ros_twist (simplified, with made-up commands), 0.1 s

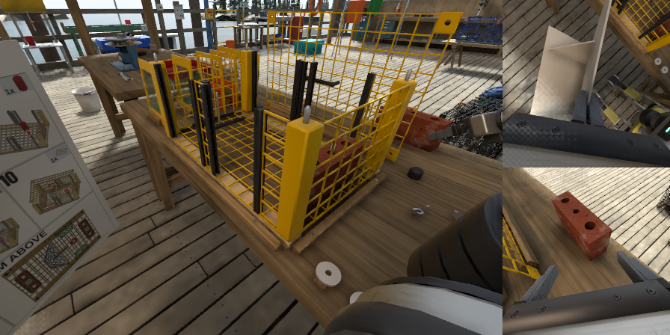R 162 -828 810, 61 -45 -65, -52 -85 9, 110. L 362 128 1028, 19 -29 -94, -83 -56 0, 3. Base. Head -40 36. Camera 107 -56 1085, 62 -52 -59, -64 -77 0

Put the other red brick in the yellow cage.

right_twist: {linear: {x: -0.001, y: -0.044, z: -0.006}, angular: {x: 0.12, y: -0.23, z: -0.19}}
right_gripper: {position: 0.110}
left_twist: {linear: {x: 0.000, y: 0.000, z: 0.000}, angular: {x: 0.00, y: 0.00, z: 0.00}}
left_gripper: {position: 0.000}
cmd_vel: {linear: {x: 0.000, y: 0.000}, angular: {z: 0.00}}
head: {pan: 0.00, tilt: 0.00}
